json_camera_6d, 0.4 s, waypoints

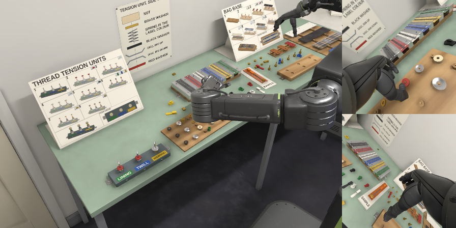R 519 -373 1381, 4 76 65, -72 -43 55, 81, tips 13 -10 103, 18 89 104, 3 90 105, -11 90 102, -24 88 86. L 161 -53 1408, 16 71 69, 47 56 -69, 18, tips 14 -18 91, 14 -60 92, 5 -36 62, -8 -34 55, -18 -32 49. Base. Camera 933, -4 -76 -65
{"right": {"position": [0.519, -0.373, 1.381], "rotation": [-0.693, 0.492, -0.528, -0.720, -0.429, 0.546], "gripper": 0.081, "thumb": [0.013, -0.010, 0.103], "index": [0.018, 0.089, 0.104], "middle": [0.003, 0.090, 0.105], "ring": [-0.011, 0.090, 0.102], "little": [-0.024, 0.088, 0.086]}, "left": {"position": [0.161, -0.053, 1.408], "rotation": [0.869, -0.432, 0.243, 0.469, 0.556, -0.686], "gripper": 0.018, "thumb": [0.014, -0.018, 0.091], "index": [0.014, -0.060, 0.092], "middle": [0.005, -0.036, 0.062], "ring": [-0.008, -0.034, 0.055], "little": [-0.018, -0.032, 0.049]}, "base": [0.000, 0.000, 0.000]}

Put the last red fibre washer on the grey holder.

{"right": {"position": [0.519, -0.373, 1.381], "rotation": [-0.692, 0.493, -0.527, -0.720, -0.429, 0.545], "gripper": 0.081, "thumb": [0.013, -0.010, 0.103], "index": [0.018, 0.089, 0.104], "middle": [0.003, 0.090, 0.105], "ring": [-0.011, 0.090, 0.102], "little": [-0.024, 0.088, 0.086]}, "left": {"position": [0.160, -0.029, 1.428], "rotation": [0.869, -0.432, 0.242, 0.468, 0.559, -0.684], "gripper": 0.018, "thumb": [0.014, -0.018, 0.091], "index": [0.014, -0.061, 0.092], "middle": [0.005, -0.037, 0.062], "ring": [-0.008, -0.034, 0.055], "little": [-0.017, -0.032, 0.049]}, "base": [0.000, 0.000, 0.000]}
